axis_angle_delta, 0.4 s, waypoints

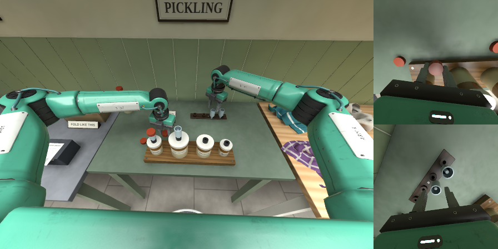R 716 -139 96, 1 0 -100, -68 -73 0, 46. L 526 127 81, 0 0 -100, -23 -97 0, 36. Base. Camera 135 3 588, 67 2 -75, 3 -100 0

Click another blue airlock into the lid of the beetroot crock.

right position: 0.0 0.0 -3.0; rotation: 0.24 0.66 0.71 0.1
left position: 0.0 0.0 0.0; gripper: 3.0
base: 0.0 0.0 0.0
